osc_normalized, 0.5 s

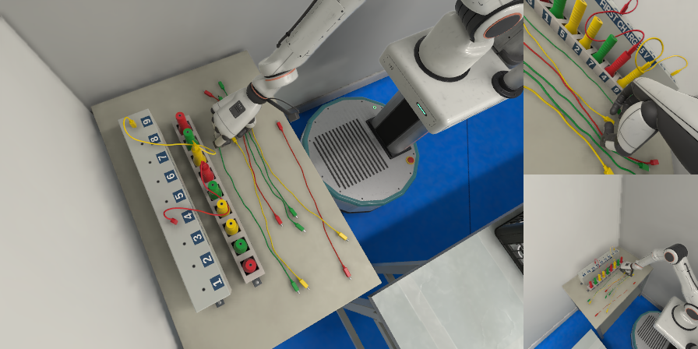R 692 -105 9, 3 -10 -99, 99 15 2, 8, tips 25 45 155, 25 89 157, 9 62 105, -14 57 94, -30 55 85. Base. Camera 849 273 891, -20 -25 -95, -89 45 7

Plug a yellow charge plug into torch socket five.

[0.001, 0.004, -0.057, 0.000, 0.000, 0.000, 0.87, 0.000, 0.000, 0.000, 0.001, -0.006, 0.000, 0.000, 0.000, 0.000, 0.000, 0.000, 0.000, 0.000, 0.000, 0.000, 0.000, 0.000, 0.000]
